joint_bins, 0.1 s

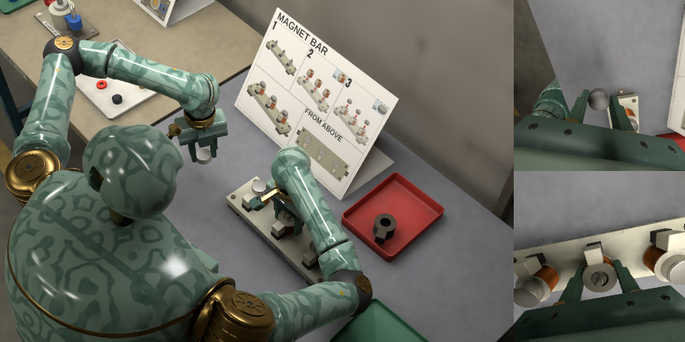R joints 60 17 -62 96 106 -136 -55, 452 -61 59, 1 0 -100, 15 99 0, 52. L joints 104 43 -104 113 121 -96 154, 435 180 142, 0 1 -100, 83 -56 0, 37. Torso joints 352. Base. Camera -321 -590 1448, 48 39 -79, 62 -78 0

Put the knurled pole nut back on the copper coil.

128 128 128 128 128 128 128 78 128 128 128 128 128 128 128 46 128 128 128 128
